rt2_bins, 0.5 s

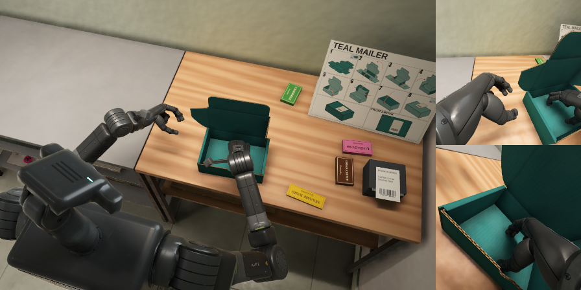R 472 -192 797, 1 0 -100, 95 30 1, 63, tips 15 7 124, 24 86 125, 6 85 125, -10 40 66, -21 39 60. L 497 23 917, 5 -67 -74, -100 -6 -1, 40, tips 15 -19 124, 24 -74 126, 6 -74 125, -10 -40 66, -22 -39 60. Base. Camera -88 -335 1969, 45 16 -88, 28 -96 -4

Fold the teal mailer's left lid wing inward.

0 128 128 128 128 128 128 127 128 128 128 127 127 128 128 129 128 128 128 128 128 128 128 174 128 129 128 128 128 149 128 128 128 128 128 128 128 128 128 128 128 128 128 128 128 128 128 128
